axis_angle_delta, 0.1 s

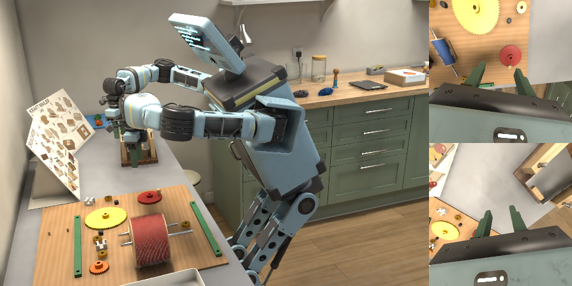R 533 -279 1015, 0 0 -100, -58 -81 0, 38. L 489 34 1011, 0 1 -100, -32 -95 -1, 62. Base. Camera 562 1493 1620, -23 -91 -36, -97 26 -4

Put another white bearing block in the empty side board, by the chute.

right position: 0.1 0.3 0.0; rotation: -0.91 0.21 0.35 0.2
left position: 0.1 0.3 0.0; rotation: -0.92 0.20 0.35 0.2
base: 0.3 1.5 3.9
